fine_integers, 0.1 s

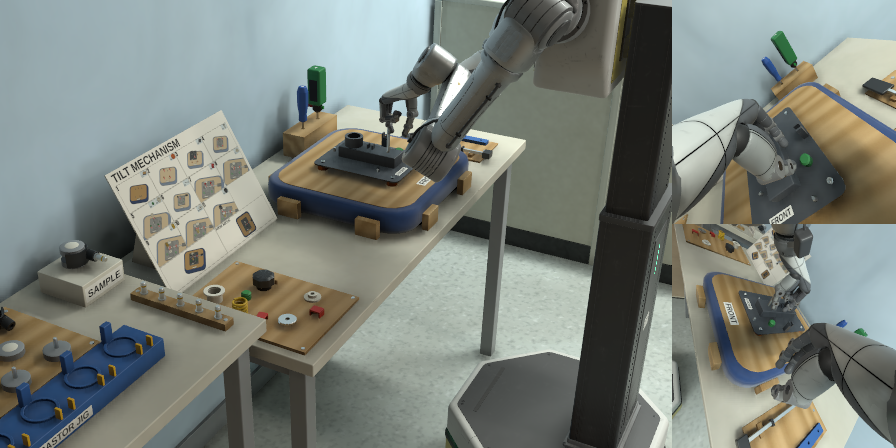R 404 -260 180, 1 0 -100, 76 65 1, 26, tips 15 29 134, 26 71 135, 6 72 135, -11 43 71. L 520 -74 154, 0 0 -100, -100 8 0, 12, tips 15 -30 134, 16 -71 136, 7 -47 80, -11 -44 71. Base. Camera -458 1999 1116, 43 -77 -48, -87 -49 0
40384,-25953,17965,13140,28484,83,2579,1508,2946,13422,2578,7112,13546,644,7178,13518,-1078,4343,7143,52031,-7399,15372,21300,-23059,-7,1248,1526,-3047,13412,1615,-7138,13570,698,-4692,8014,-1094,-4359,7142,0,0,0

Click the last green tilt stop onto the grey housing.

40403,-25952,17938,13137,28476,53,2562,1486,2991,13425,2583,7131,13550,640,7118,13527,-1078,4343,7175,52171,-4452,18950,21395,-22965,-31,1404,1515,-2931,13397,1584,-7216,13567,691,-4684,8048,-1093,-4364,7106,7,6,3
